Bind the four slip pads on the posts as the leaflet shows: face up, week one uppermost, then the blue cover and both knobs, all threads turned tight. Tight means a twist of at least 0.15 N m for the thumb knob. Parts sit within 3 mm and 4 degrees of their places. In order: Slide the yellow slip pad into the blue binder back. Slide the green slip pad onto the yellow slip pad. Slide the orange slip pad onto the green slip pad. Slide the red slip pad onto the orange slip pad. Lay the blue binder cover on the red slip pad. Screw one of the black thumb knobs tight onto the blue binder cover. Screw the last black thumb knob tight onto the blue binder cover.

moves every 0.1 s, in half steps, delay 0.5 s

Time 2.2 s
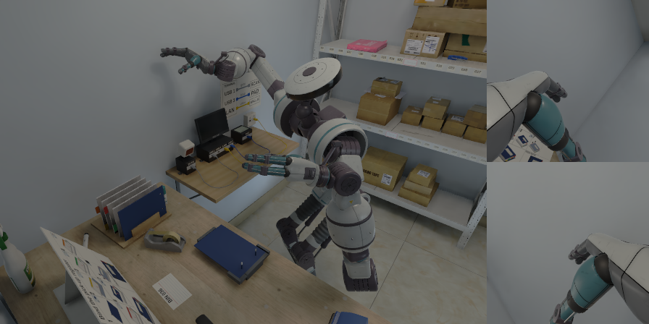C532 R425578595425504434439459567119t521486652i530630654m506630655e518599718 L513609436411504546544539581119t521513652i530370654m506370654e609727431

R502454501e507448498 L502454501499500502500e503456505
R502452501499500502500e509448498 L504452499e503456503
R501458502e509452498 L502458499e502460507
R502460501e508450500 L502458501e502458509
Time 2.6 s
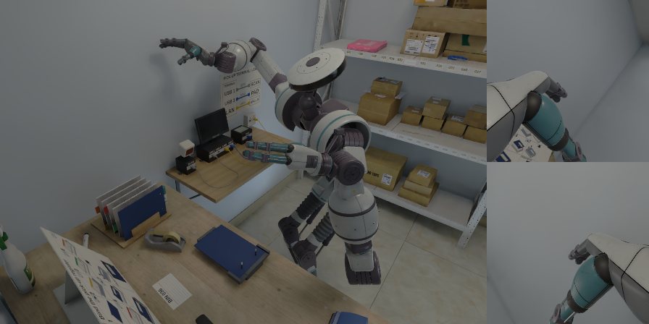C532 R425568595425504434439458567119t521486652i530630654m506630655e519590718 L514600436411504546543539581119t521513652i530370654m506370654e610718431

R502458501e509446498 L501458502e502456509
R502456501e509444496 L502456501e502456509
R502458501e511444497 L500458500e503458511
R500460500e511444497 L500458500e505456512
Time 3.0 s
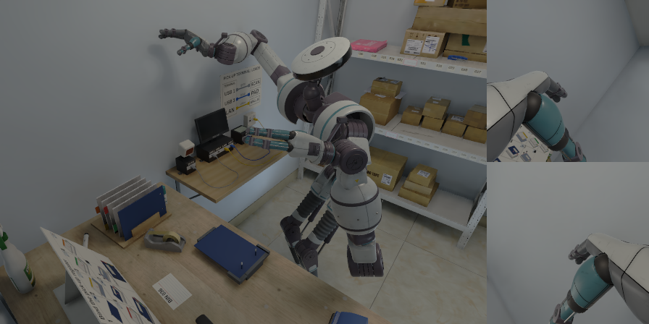C532 R425558595425503434439458567119t521486652i530630654m506630655e521579718 L514590436411503546543539581119t521513652i530370654m506370654e610708432

R498460499e512442495 L500460500e505456512
R496466499e512444493 L498466499e506460514
R496476499501500498500e510448492 L496474499e507466519
R494488498e508458494 L495484496501498498500e509474519
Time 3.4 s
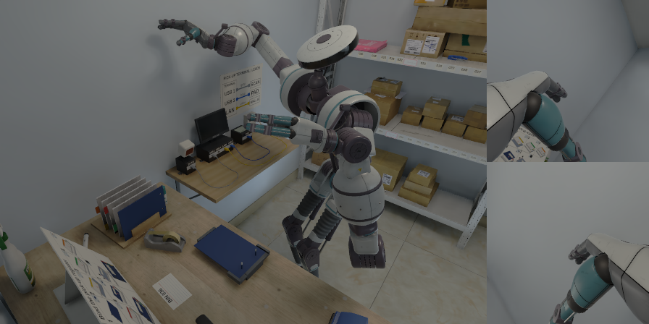C532 R426549595425503434439458567119t521486652i530630654m506630655e523567717 L514581436411503546543539581119t521513652i530370654m506370654e610699434

R492498498501500496500e500478494 L494496498501500496500e509484513
R490510497e493498496 L494506498501500496500e507494504
R494506498 Le503498497
hold
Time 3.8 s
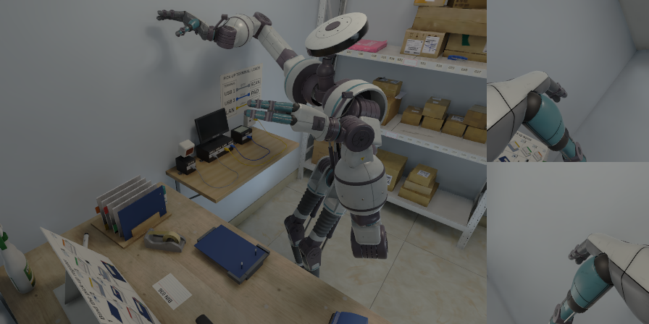C532 R425541595425503434439458567119t521486652i530630654m506630655e525555716 L514572436411503546543539581119t521513652i530370654m506370654e612691438

hold
L504496501
R504496501 B500501501
B499504508
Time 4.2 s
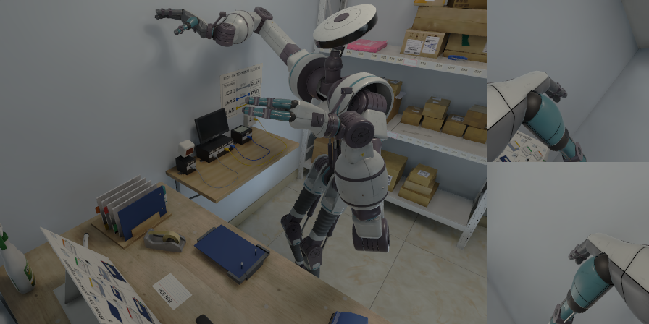C532 R423543594425505434438459567119t521486652i530630654m506630655e525553715 L513573436411505546544538581119t521513652i530370654m506370654e613689440

B498510521
B496518535
B494524547
B492529557
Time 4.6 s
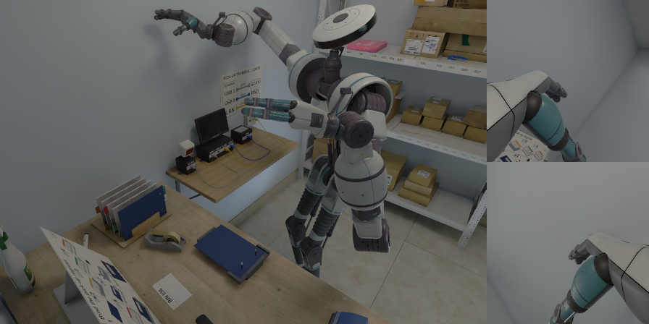C532 R424542594425505434438459567119t521486652i530630654m506630655e525553715 L513573436411505546544538581119t521513652i530370654m506370654e613689440

B492532564
B491534567
L501496503 B491533566
B492531563
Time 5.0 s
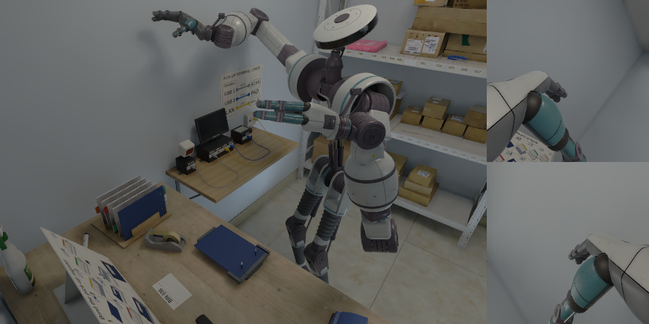C532 R424542578430505428433459562119t521486652i530630654m506630655e516553701 L525572426408505539538538584119t521513652i530370654m506370654e630689435

B493528556
B494524547
B496518536
B497511523
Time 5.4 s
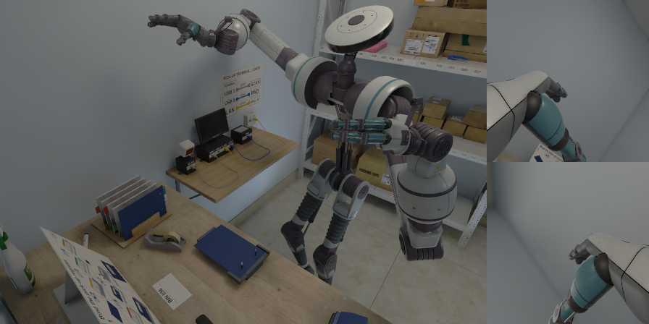C532 R437542530445505417423459549119t521486652i530630654m506630655e502553669 L565573400402505521521538590119t521513652i530370654m506370654e665689430

hold
hold
hold
hold
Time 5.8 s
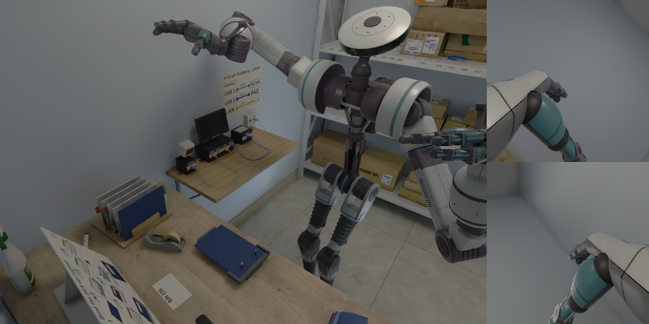C532 R454541494459505409416459536119t521486652i530630654m506630655e496553644 L600573386400505505506538592119t521514652i530370654m506370654e692689432

hold
hold
hold
hold
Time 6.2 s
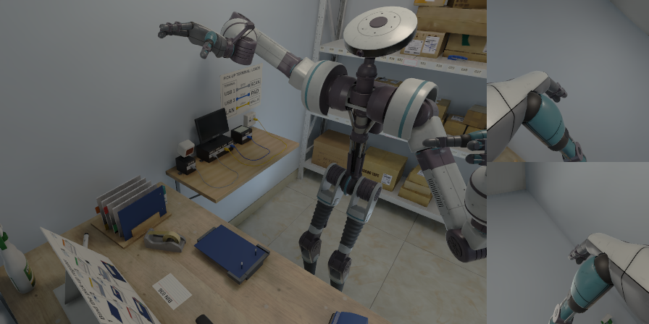C532 R457541489461505408415459534119t521486652i530630654m506630655e495553642 L606572385400505503504538592119t521513652i530370654m506370654e694689432

hold
hold
B502500501
B511502506
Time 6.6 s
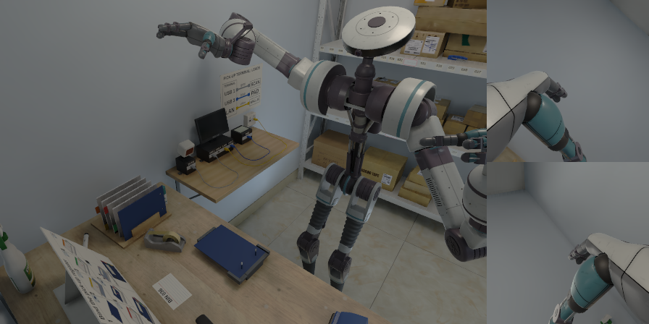C532 R457541489461505408415459534119t521486652i530630654m506630655e495553642 L606573385400505502504538592119t521513652i530370654m506370654e694689432

B525505514
B535508519
R486510479 B536507519
B525505513
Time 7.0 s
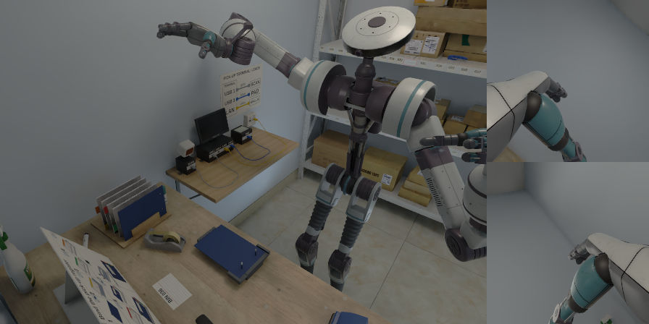C532 R456542490461505408415459534119t521486652i530630654m506630655e495553642 L605572385400505502504538592119t521513652i530370654m506370654e694689432

hold
hold
hold
hold
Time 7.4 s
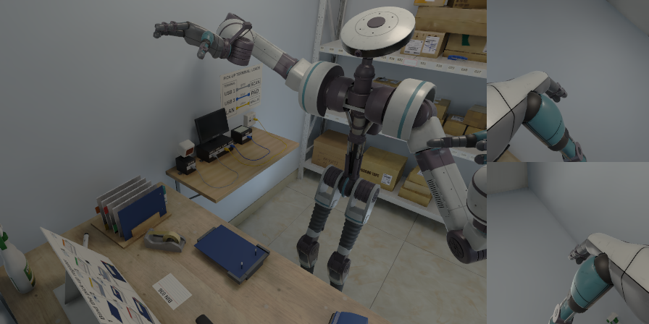C532 R454541474465505406414459530119t521486652i530630654m506630655e484553625 L607572376400505498500538592119t521514652i530370654m506370654e693689425

hold
hold
hold
hold
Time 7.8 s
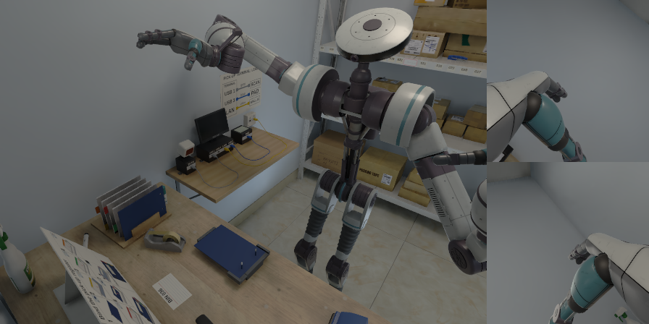C532 R452541466467504406414459529119t521486652i530630654m506630655e482553622 L607572371400504497499538592119t521514652i530370654m506370654e693689423

hold
hold
Lt500501500i500498500
Lt500508497i500490496m500495498
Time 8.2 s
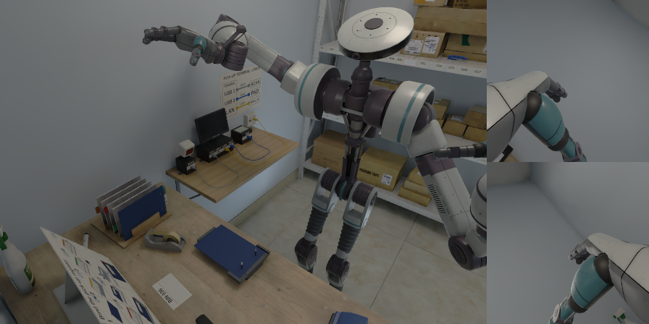C532 R451543466467505406413459529119t521486652i530630654m506630655e482553621 L606573370400505497499538593119t521514652i530370654m506370654e693689423

Lt500518491i500482490m500489493
Lt501525483i500477483m500479485
Lt502522482i500480483m500479483
Lt499512489i500487487m500486488
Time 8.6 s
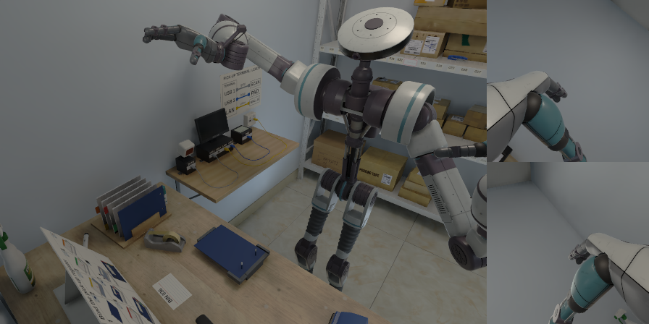C532 R453541468466504406414459529119t521486652i530630654m506630655e482553622 L608572372400505497499538592119t521514652i530370654m506370654e693689423

Lt499506493i500493491m500490491
Lt499502497
Li500499498
hold
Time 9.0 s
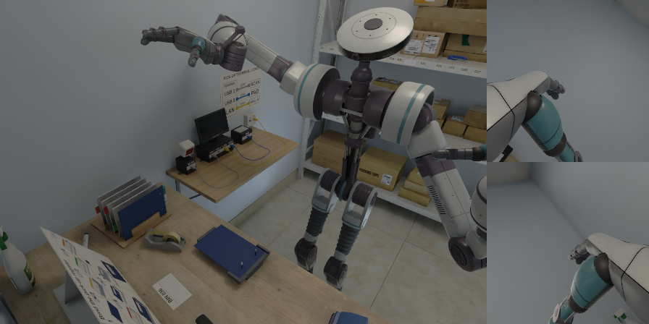C532 R452542467467505406413459529119t521486652i530630654m506630655e482553622 L607572371400505497499538592119t523538638i530347639m506350640e693689423

hold
R501498501i501500500
Ri502500500m502500500
Ri503500500m503500500
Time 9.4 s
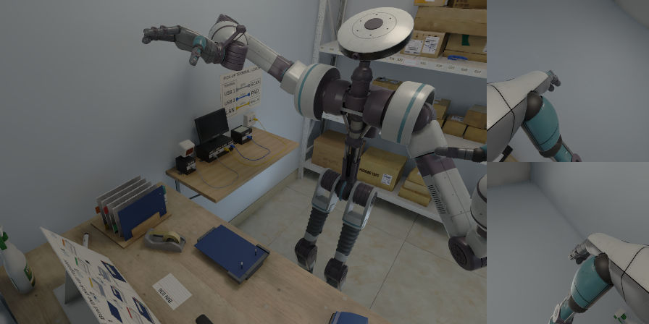C532 R452542467467505406413459529119t521486652i530630654m506630655e482553622 L607573371400505497499538592119t522544630i530340630m506340632e693689423

hold
hold
hold
hold
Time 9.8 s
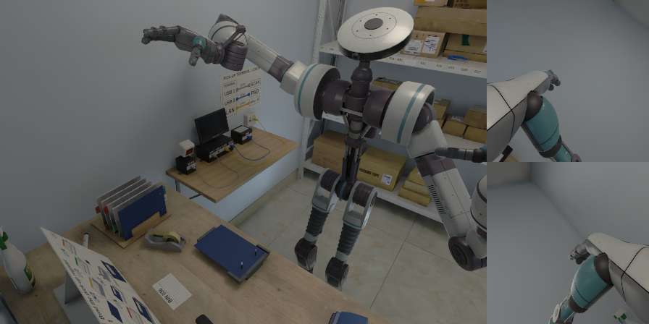C532 R452541467467505406413459529119t521486652i530629654m506630655e482553622 L607572372400505497499538592119t521544630i530340630m506340631e693689423

hold
R500498500t500503501i501494501m500497500e496508501
Rt500506501i501491501m500493500e494510500
Rt500509501i500489500m500491500
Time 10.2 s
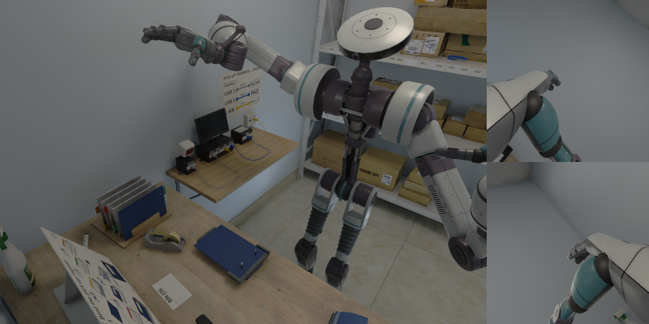C532 R452541467467505406413459529119t521486652i533629654m509630655e482553621 L607572371400505497499538592119t521544630i530340630m506340631e693689423

R500496500t500510500i500490500m500490500
Rt500510500i500490500m500490500
Rt500510500i500490500m500489500
Rt500510500i500490500m500489500
Rt500511500i500490500m501489500
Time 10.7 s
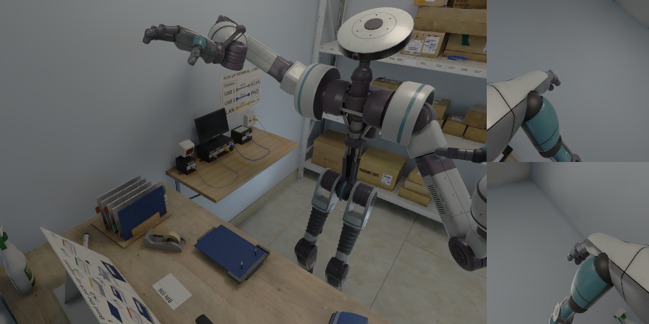C532 R452541467467505406413459529105t522495653i534618655m509622654e481554621 L607572371400505497499538592119t521544630i530340630m506340631e693689423

Rt500511500i500489500m501489500
Rt500511500i500489500m500489500
Rt500510500i500489500m500489500
Rt500510500i500489500m500490500 L497498497499500501500
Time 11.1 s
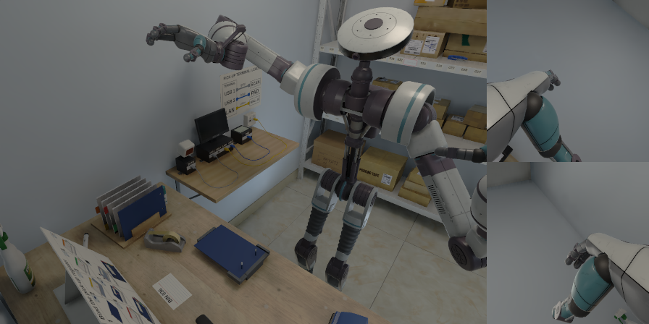C532 R452541467467505406413459529082t522506653i534606655m509610654e481554621 L607572371400505497499538592119t521545630i530340630m506340631e693689423

Rt500509500i500489500m500490500 L491494492496498501500
Rt500509500i500490500m500489500 L486490486493498501500
Rt500510500i500490500m500489500 L480488483489496503500e490496490
Rt500510500i500494500m500489500 L473486479487494504500e487496490
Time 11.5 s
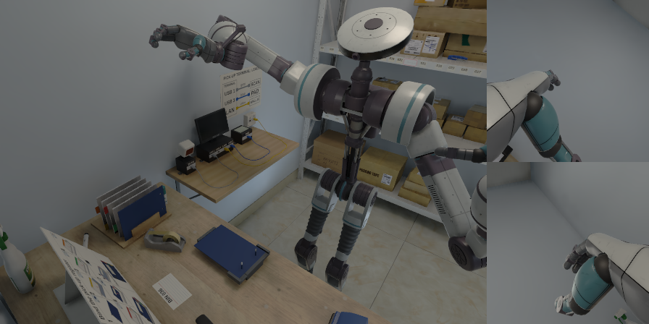C532 R452541467467505406413459529051t522521653i534590655m509594655e481554621 L607572371400505497499538592119t521545630i530340630m506340631e693689423

Rt500511500i500495500m500495500 L467484476484494504500e482496487
Rt500503500i500498500m500499500 L463478475482494504500e474494486
Rt500507498i499494498m500495498 L455480472479492504500e472494483
Rt500501500i500499500m500497500 L447476474475490506500e467494482
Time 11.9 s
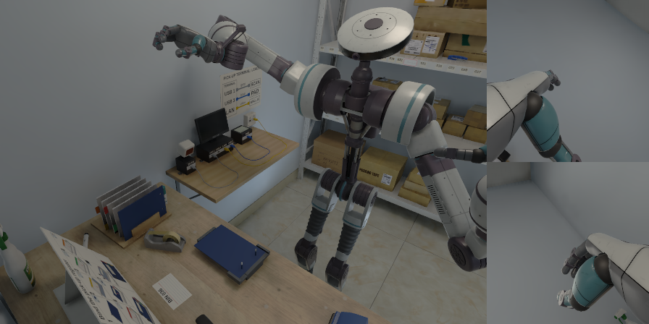C532 R452541467466505406413459529029t522531653i534579655m509582655e481554621 L604570369400503495497543590119t521545630i530340631m506340631e691688422

Rt500501500i500499500m500499500 L440478475470488504500e466494480
Rt501509498i500496499m499497499 L433476479468488505500e462490479
Rt500501500i500501500m500500501 L425478485463488503500e459488479
Rt500501500i500501500m500499500 L416478491459488502500e457486478
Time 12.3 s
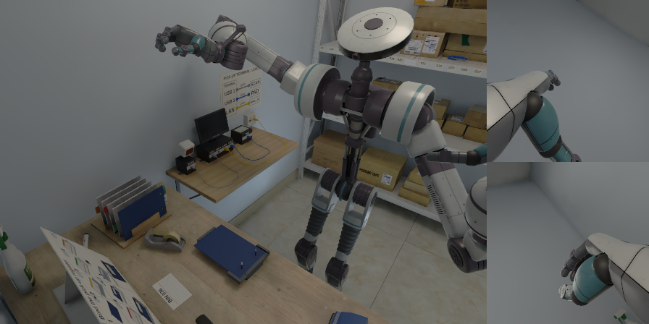C532 R452541467466505406414459529012t522541652i533572654m509574654e481554621 L595565362401499489491557582119t521545630i530340631m506340631e687686418

Rt499496502i500503501m500502501 L409480501456486502500e456484476
Rt499498501m500501500 L401484512452488500500e455482478
L391490525446488498500e453480476
L386494539442488496500e455474475
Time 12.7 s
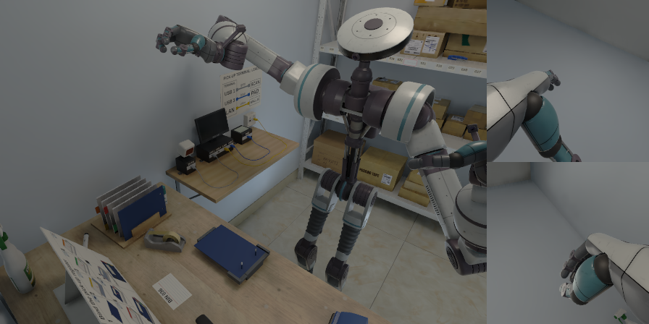C532 R452541467466505406414459529005t522546652i533570654m509572654e481554621 L582561358402495482484573567119t521545630i530340631m506340631e680684413

L377506553439490496500e456474474
L373514566435492495500
L369528576429492492500
L366536585424492492500
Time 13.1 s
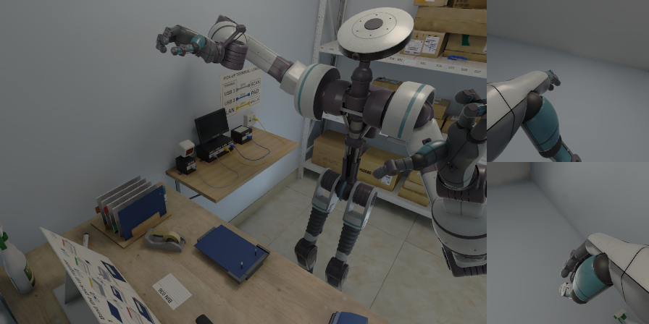C532 R452541467466505406414459529011t521542653i533573655m509574655e481554621 L561557359404489476481592535119t521545630i530340631m506340631e671679408

L364546590417490494500
L364554593411486497500e442446471
L369556593408486499500e442440471
L379556589408486505500e439438474
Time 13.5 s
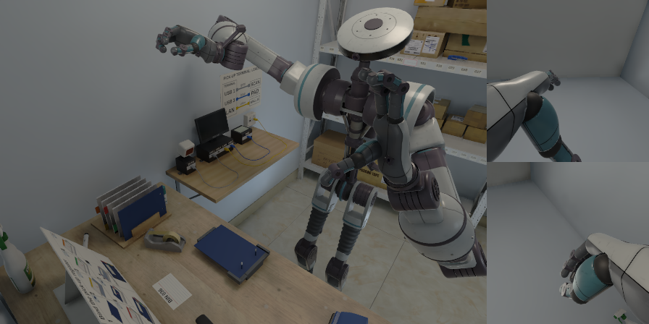C532 R452541467466505406413459529011t521542653i533573655m509574655e481554621 L534559372405482475485598486119t521545630i530340631m506340631e660673402

L389558587410490509500e438436475
L400560584411492511500e440434478
L412562581412496512500e442432482
L421568580415502515500e445430485
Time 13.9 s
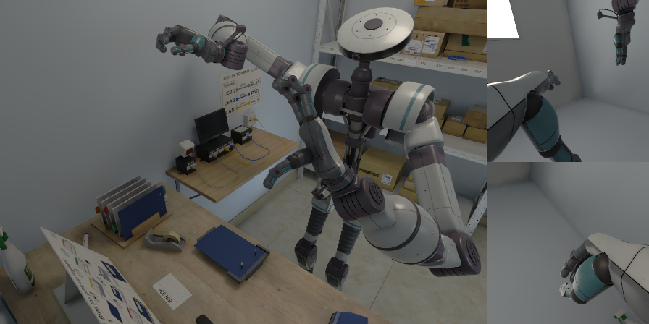C532 R452541467466505406414459529011t521542653i533573655m509574655e481554621 L505569392407469480492569428119t521545630i530340631m506340631e646665397

L431574576418506515500e446430486
L441578566420508516500e450432488
L452580557422512516500e453432491
L462580547427516515500e455432495
